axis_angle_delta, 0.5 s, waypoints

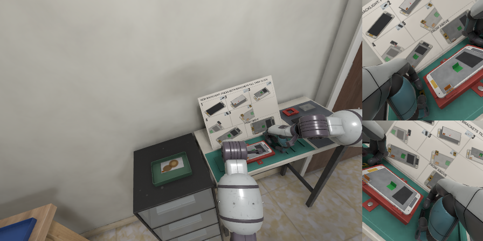R 649 -212 4, 5 1 -100, 98 -21 5, 14, tips 24 34 133, 26 83 135, 8 54 93. L 740 -2 2, 3 -5 -100, -88 47 -5, 6, tips 24 -39 133, 27 -77 135, 9 -54 93. Camera 353 385 729, 72 -32 -61, -55 -81 -21

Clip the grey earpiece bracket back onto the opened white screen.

right position: 0.0 0.0 -0.3; gripper: 1.1; thumb: 0.0 0.3 0.0; index: 0.0 -0.3 0.0; middle: 0.0 0.0 0.0
left position: 0.0 0.0 -0.3; rotation: -0.10 -0.94 -0.32 0.2; gripper: 0.3; thumb: 0.0 -0.3 0.0; index: 0.0 0.3 0.0; middle: 0.0 0.0 -0.1
